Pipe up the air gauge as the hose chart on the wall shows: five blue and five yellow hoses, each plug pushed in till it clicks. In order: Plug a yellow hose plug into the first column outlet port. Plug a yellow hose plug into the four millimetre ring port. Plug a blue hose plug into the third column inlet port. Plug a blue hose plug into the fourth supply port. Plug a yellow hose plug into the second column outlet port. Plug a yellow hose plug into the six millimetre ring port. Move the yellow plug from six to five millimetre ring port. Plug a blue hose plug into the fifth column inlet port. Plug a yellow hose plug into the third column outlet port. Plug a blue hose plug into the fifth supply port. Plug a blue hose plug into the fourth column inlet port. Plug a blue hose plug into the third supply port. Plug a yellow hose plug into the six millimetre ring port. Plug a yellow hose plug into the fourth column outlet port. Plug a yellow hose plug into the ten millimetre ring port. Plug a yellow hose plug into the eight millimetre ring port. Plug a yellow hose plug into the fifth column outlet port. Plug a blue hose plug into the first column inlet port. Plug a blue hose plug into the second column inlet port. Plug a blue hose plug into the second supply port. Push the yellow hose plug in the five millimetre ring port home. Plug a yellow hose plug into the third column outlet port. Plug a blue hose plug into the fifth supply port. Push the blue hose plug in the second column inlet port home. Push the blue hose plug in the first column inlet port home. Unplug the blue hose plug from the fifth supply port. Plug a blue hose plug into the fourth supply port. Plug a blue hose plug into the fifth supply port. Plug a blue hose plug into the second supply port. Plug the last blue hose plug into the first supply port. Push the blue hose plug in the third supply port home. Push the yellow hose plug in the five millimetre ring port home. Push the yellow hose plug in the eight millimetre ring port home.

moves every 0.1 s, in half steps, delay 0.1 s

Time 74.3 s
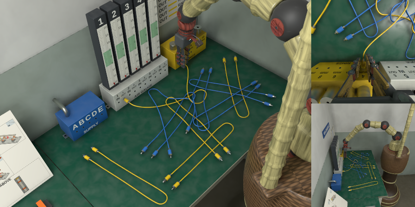C548 R516781572494600506428500431018e555642496

hold
hold
hold
hold
hold
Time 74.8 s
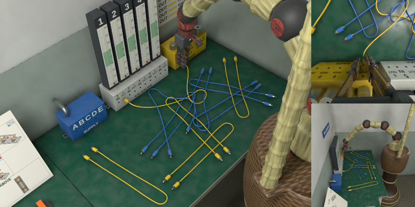C548 R516781572494600506428500431018e555642496

hold
hold
hold
hold
hold
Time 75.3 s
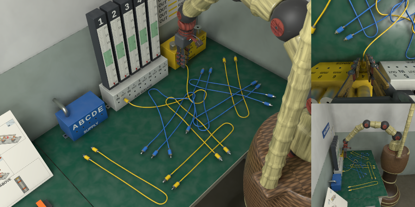C548 R516781572494600506428500431018e555642496

hold
hold
hold
hold
hold
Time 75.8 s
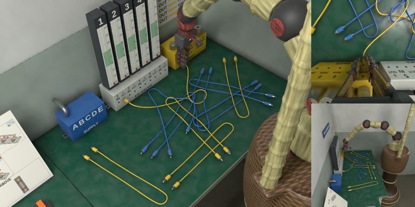C548 R516781572494600506428500431018e555642496

hold
hold
hold
hold
hold
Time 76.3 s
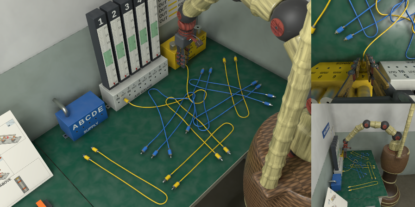C548 R516781572494600506428500431018e555642496

hold
hold
hold
hold
hold
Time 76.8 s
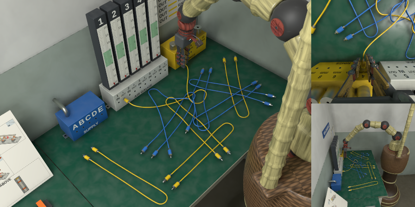C548 R516781572494600506428500431018e555642496

hold
hold
hold
hold
hold
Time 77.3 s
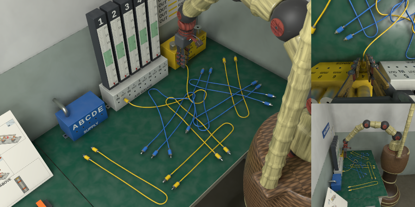C548 R516781572494600506428500431018e555642496

hold
hold
hold
hold
hold
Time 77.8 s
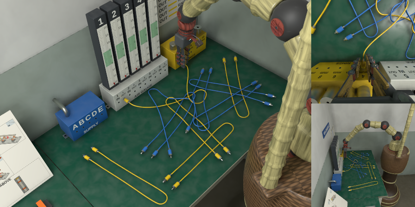C548 R516781572494600506428500431018e555642496

hold
hold
hold
hold
hold
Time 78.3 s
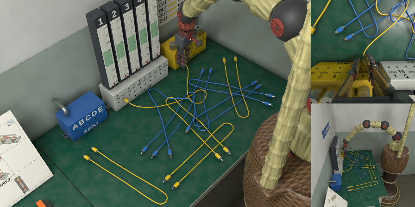C548 R516781572494600506428500431018e555642496

hold
hold
hold
hold
hold
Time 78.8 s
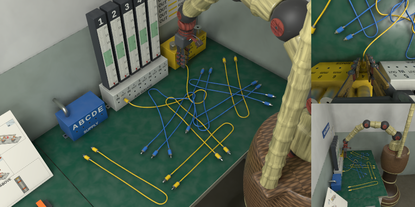C548 R516781572494600506428500431018e555642496

hold
hold
hold
hold
hold
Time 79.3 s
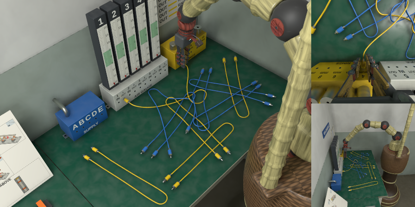C548 R516781572494600506428500431018e555642496

hold
hold
hold
hold
hold
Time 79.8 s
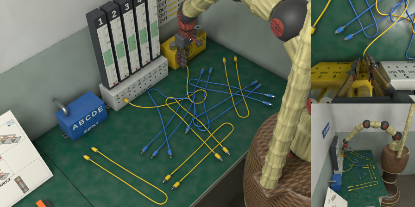C548 R516781572494600506428500431018e555642496

hold
hold
hold
hold
hold
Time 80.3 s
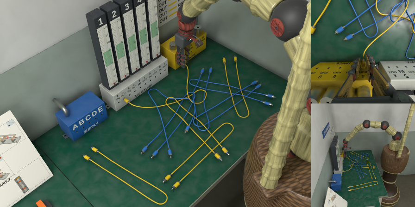C548 R516781572494600506428500431018e555642496

hold
hold
hold
hold
hold
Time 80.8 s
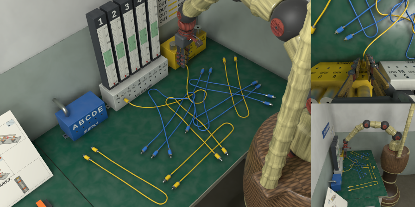C548 R516781572494600506428500431018e555642496

hold
hold
hold
hold
hold
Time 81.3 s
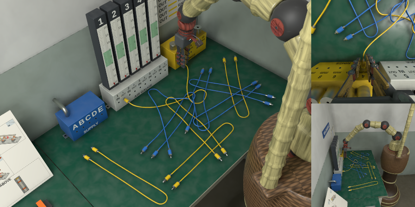C548 R516781572494600506428500431018e555642496

hold
hold
hold
hold
hold
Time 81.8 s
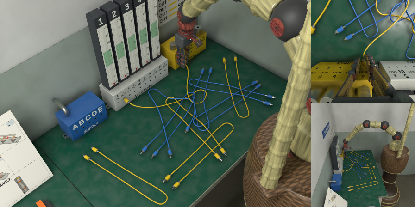C548 R516781572494600506428500431018e555642496

hold
hold
hold
hold
hold
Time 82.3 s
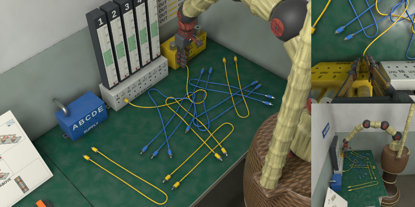C548 R516781572494600506428500431018e555642496

hold
hold
hold
hold
hold
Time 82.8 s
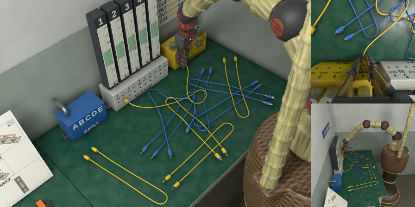C548 R516781572494600506428500431018e555642496

hold
hold
hold
hold
hold
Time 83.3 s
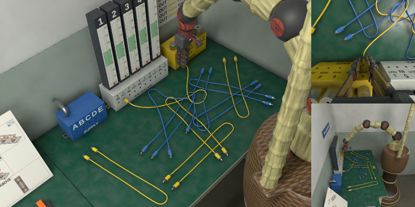C548 R516781572494600506428500431018e555642496

hold
hold
hold
hold
hold
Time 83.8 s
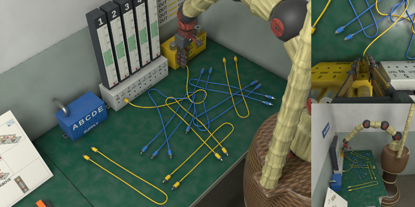C548 R516781572494600506428500431018e555642496

hold
hold
hold
hold
hold
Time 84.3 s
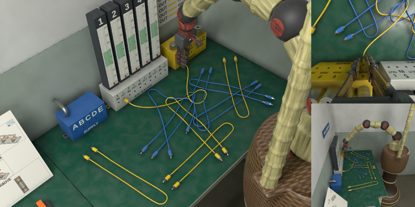C548 R516781572494600506428500431018e555642496

hold
hold
hold
hold
hold
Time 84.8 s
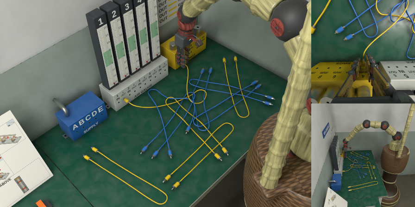C548 R516781572494600506428500431018e555642496

hold
hold
hold
hold
hold
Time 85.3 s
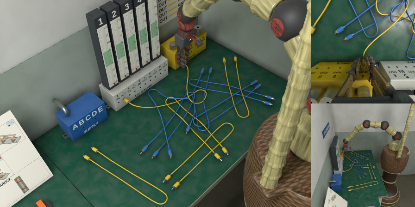C548 R516781572494600506428500431018e555642496

hold
hold
hold
hold
hold
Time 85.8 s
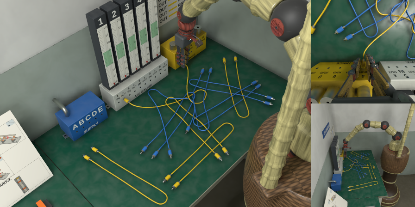C548 R516781572494600506428500431018e555642496

hold
hold
hold
hold
hold
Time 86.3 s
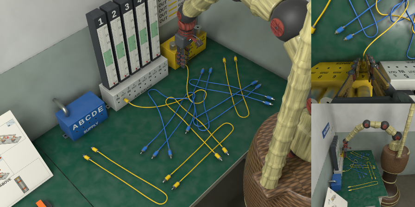C548 R516781572494600506428500431018e555642496

hold
hold
hold
hold
hold
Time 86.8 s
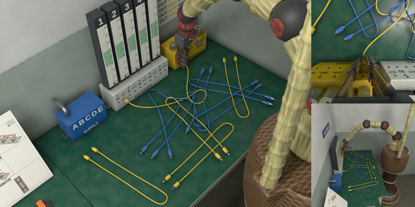C548 R516781572494600506428500431018e555642496

hold
hold
hold
hold
hold
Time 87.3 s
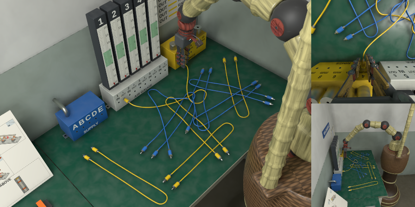C548 R516781572494600506428500431018e555642496

hold
hold
hold
hold
hold
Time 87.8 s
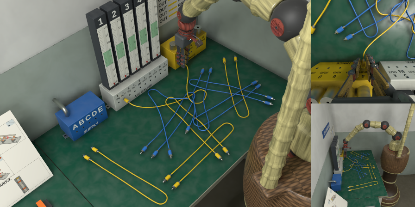C548 R516781572494600506428500431018e555642496

hold
hold
hold
hold
hold
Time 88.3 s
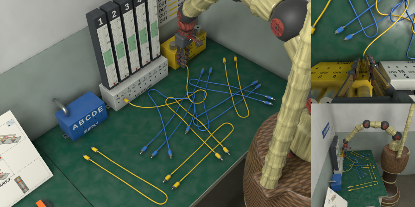C548 R516781572494600506428500431018e555642496

hold
hold
hold
hold
hold
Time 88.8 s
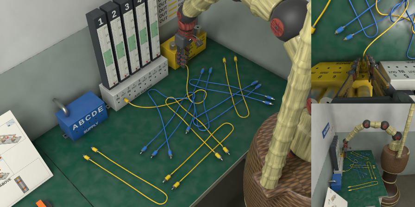C548 R516781572494600506428500431018e555642496

hold
hold
hold
hold
hold
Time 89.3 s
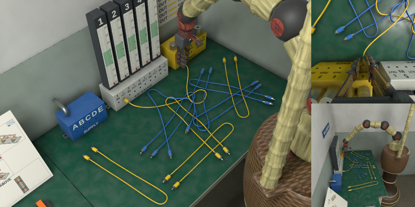C548 R516781572494600506428500431018e555642496

hold
hold
hold
hold
hold
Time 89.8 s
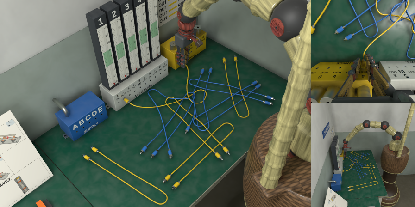C548 R516781572494600506428500431018e555642496

hold
hold
hold
hold
hold
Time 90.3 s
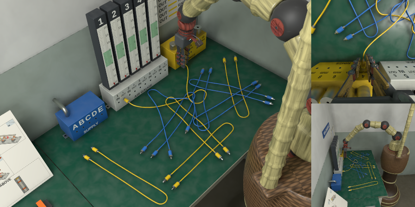C548 R516781572494600506428500431018e555642496

hold
hold
hold
hold
hold
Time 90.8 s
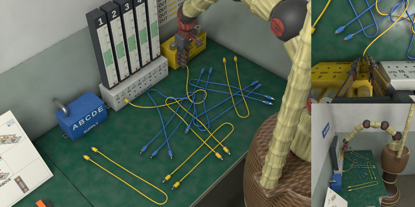C548 R516781572494600506428500431018e555642496

hold
hold
hold
hold
hold
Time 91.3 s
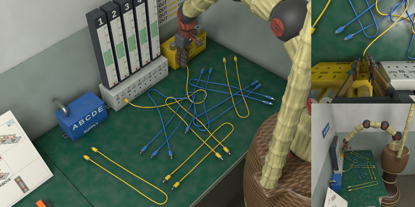C548 R516781572494600506428500431018e555642496

hold
hold
hold
hold
hold
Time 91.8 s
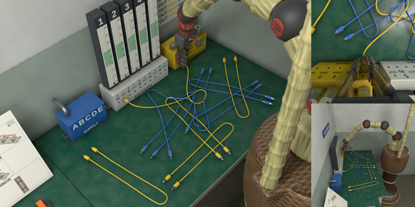C548 R516781572494600506428500431018e555642496

hold
hold
R501472496
R499446490500500500514
R490430473500494500500
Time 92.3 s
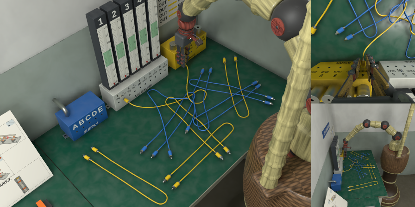C548 R516778572494600506428500431018e555640496

R483436448498486500500
R471452425498476500500
R465474410500468498500
R464490400500462498500
R464494402498458498500
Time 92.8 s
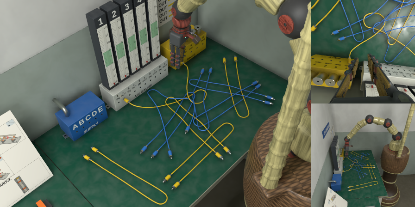C548 R508766554493600506443501418032e553625486

R464496404498458498500
R465498406498456500500
R465496406498454500500
R467496406498454500500
R465496408498454498500
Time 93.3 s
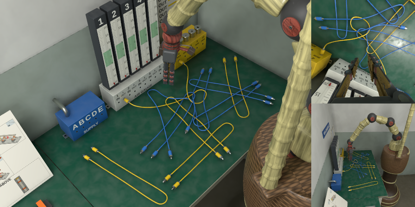C548 R498766528493600502482501402032e546618474

R467498408498454498500
R467496410498454500500
R467496410498452500500
R465496410500452500500
R467498408500454500500
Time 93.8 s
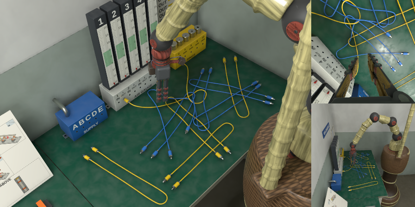C548 R487766504494600499526500403032e540613462

R465496406498456500500
R465494406498456500500
R465496406500456500500
R464498404500458500500
R464500402500460500500
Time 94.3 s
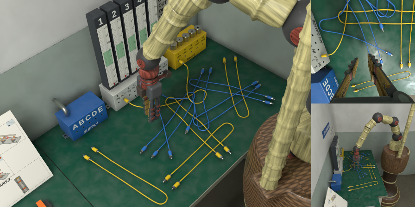C548 R477766479495600497563501422032e533611449

R464502402498464500500
R467514412498470500500
R472528427498478500500
R484538456498488500500
R495538480
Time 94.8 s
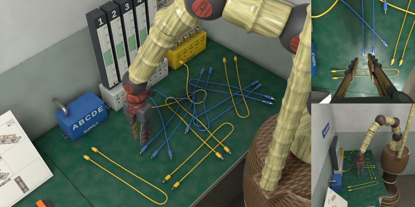C548 R467771456497600496582500443032e525614437

R503524495
R504504499500500502500
hold
hold
R502498498
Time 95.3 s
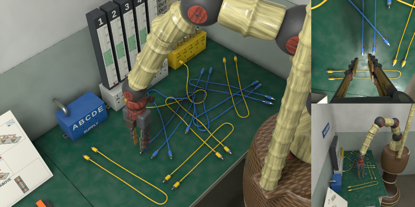C548 R467776455497600496583500444032e522618436

hold
hold
hold
hold
hold
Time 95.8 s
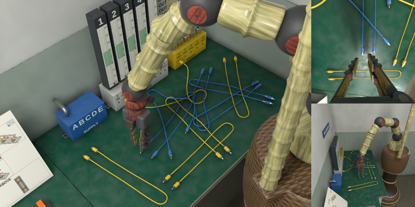C548 R467776455497600496583500444032e522618436

hold
hold
hold
hold
hold
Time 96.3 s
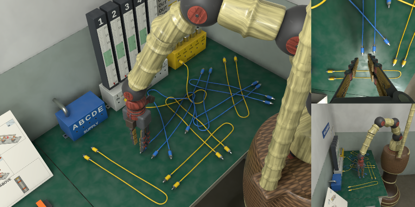C548 R467776455497600496583500444032e522618436

hold
hold
hold
hold
hold
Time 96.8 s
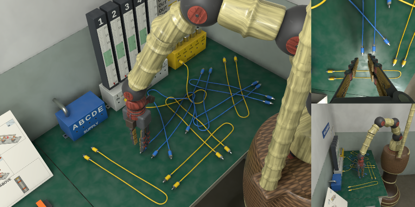C548 R467776455497600496583500444032e522618436

hold
hold
R510512513500502500494
R518530526
R523546531500504500500
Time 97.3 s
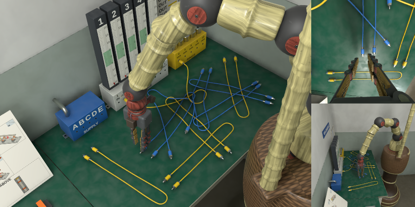C548 R468778456497600496582500443032e522619437

R518552528
R512546516
R509532505
R504514499
hold
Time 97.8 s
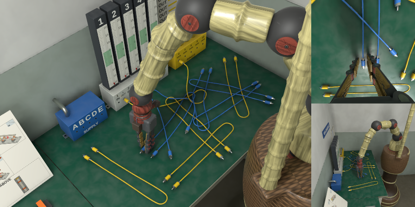C548 R471790462497600495581499442026e519628443

hold
R502498500500500500474
hold
hold
hold
